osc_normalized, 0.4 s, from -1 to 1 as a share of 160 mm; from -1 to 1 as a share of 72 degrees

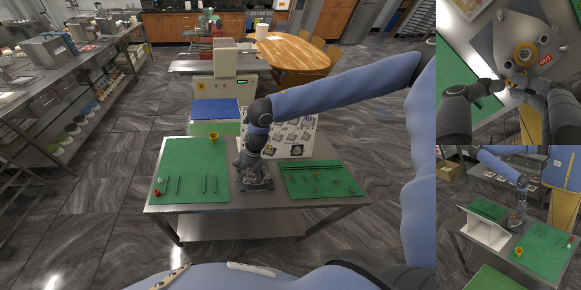R 528 -155 78, 2 0 -100, -63 -77 -1, 8, tips 0 -17 159, 15 14 160, -15 14 160. Base. Camera 136 -8 721, 68 -2 -73, -3 -100 0

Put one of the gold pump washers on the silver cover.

[0.001, 0.000, -0.011, 0.000, 0.000, 0.000, 0.83, 0.000, -0.076, 0.040, 0.000, 0.073, 0.028, 0.000, 0.073, 0.027, 0.000, 0.000, 0.000]
